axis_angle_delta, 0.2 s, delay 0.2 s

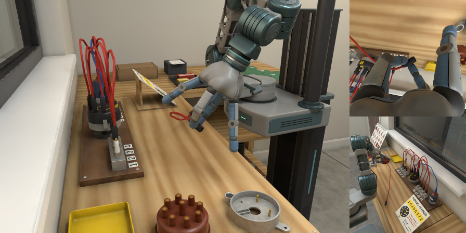R 473 339 1006, 47 -19 -86, 69 69 22, 9, tips 0 -13 157, 109 0 150, 0 15 157, -98 0 156. Base. Camera 755 963 1283, -32 -88 -36, -94 34 -2

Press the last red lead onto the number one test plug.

position: 2.6 -1.7 1.8; rotation: -0.79 -0.40 0.46 29.9; gripper: 0.0; thumb: 0.0 1.3 -0.7; index: 0.1 0.0 0.0; middle: 0.0 -2.0 -1.2; ring: 0.0 0.0 0.0
base: 0.0 0.0 0.0
